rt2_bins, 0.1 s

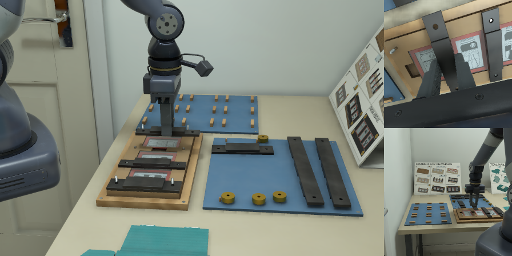R 388 -116 72, -1 0 -100, -59 -81 0, 23. Base. Camera -37 -962 480, 46 80 -40, 86 -50 -2

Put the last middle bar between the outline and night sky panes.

0 125 130 126 128 128 127 210 128 128 128
